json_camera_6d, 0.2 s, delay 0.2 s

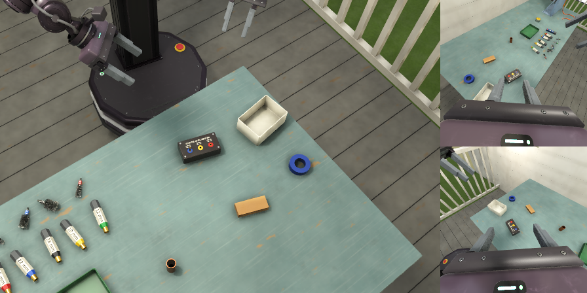R -208 -192 1228, 73 45 53, -9 82 -57, 85. L 38 -295 1310, -30 92 25, -95 -32 4, 40. Camera 2116, 7 -49 -87
{"right": {"position": [-0.208, -0.192, 1.228], "rotation": [0.682, -0.361, -0.635, -0.093, 0.819, -0.566], "gripper": 0.085}, "left": {"position": [0.038, -0.295, 1.310], "rotation": [-0.121, 0.226, -0.967, -0.947, -0.317, 0.044], "gripper": 0.040}}

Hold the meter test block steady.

{"right": {"position": [-0.149, -0.180, 1.177], "rotation": [0.733, -0.459, -0.503, 0.185, 0.845, -0.502], "gripper": 0.085}, "left": {"position": [-0.013, -0.250, 1.221], "rotation": [-0.169, 0.352, -0.921, -0.954, -0.294, 0.063], "gripper": 0.040}}
